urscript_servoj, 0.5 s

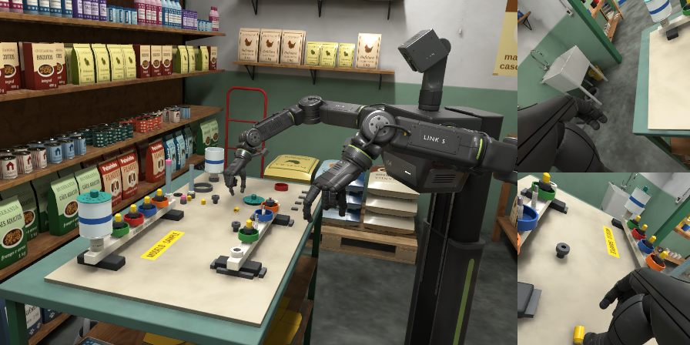R joints 95 55 -114 83 117 -36 -18, 587 -262 89, -9 14 -99, 83 55 0, 20, tips 13 17 104, 13 62 105, 6 37 62, -8 34 56, -17 33 50. L joints 125 76 -114 104 76 -69 41, 529 409 265, 0 0 -100, -98 -21 0, 69, tips 13 2 105, 20 -80 105, 5 -80 105, -8 -33 55, -18 -33 50. Torso joints 751. Base. Camera 874 1226 598, -23 -93 -28, -97 22 5
servoj([1.6601, 0.9657, -1.9945, 1.4502, 2.0405, -0.6230, -0.3089]) # right
rq_move(191) # right
set_thumb([0.013, 0.017, 0.104]) # right
set_index([0.013, 0.062, 0.105]) # right
set_middle([0.006, 0.037, 0.062]) # right
set_ring([-0.008, 0.034, 0.056]) # right
set_little([-0.017, 0.033, 0.050]) # right
servoj([2.1849, 1.3347, -1.9958, 1.8093, 1.3349, -1.1971, 0.7163]) # left
rq_move(36) # left
set_thumb([0.013, 0.002, 0.105]) # left
set_index([0.020, -0.080, 0.105]) # left
set_middle([0.005, -0.080, 0.105]) # left
set_ring([-0.008, -0.033, 0.055]) # left
set_little([-0.018, -0.033, 0.050]) # left
set_torso([0.751])
set_base([0.000, 0.000, 0.0000])

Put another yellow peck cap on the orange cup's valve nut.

servoj([1.7417, 0.9991, -2.1571, 1.5560, 1.8622, -0.4156, 0.2825]) # right
set_thumb([0.013, 0.016, 0.104]) # right
set_middle([0.006, 0.036, 0.062]) # right
servoj([2.1834, 1.3351, -1.9939, 1.8093, 1.3346, -1.1973, 0.7161]) # left
rq_move(37) # left
set_thumb([0.013, 0.001, 0.105]) # left
set_ring([-0.008, -0.034, 0.055]) # left
set_base([0.000, 0.000, 0.0002])
